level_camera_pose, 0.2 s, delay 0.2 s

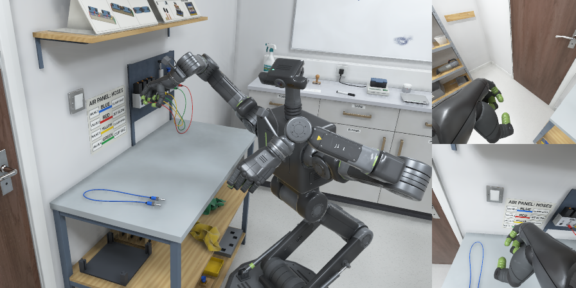R -236 444 1366, -30 88 -38, -80 -1 60, 14, tips 17 26 106, 17 67 107, 6 44 74, -10 40 66, -21 39 60. L 77 509 908, -37 88 31, 65 0 76, 13, tips 17 -27 106, 17 -67 107, 6 -44 74, -10 -40 66, -22 -39 59. Base. Camera 792, 2 39 92, 100 -4 0
R441611592470588462420499560014t500500500i500500500m500500500r500500500l500500500 L519627477463588531565500576013t500500500i500500500m500500500r500500500l500500500 B500500500

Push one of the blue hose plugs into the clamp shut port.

R444625575494587451401500512014t500499500l500501500 Lr500500499l501501500
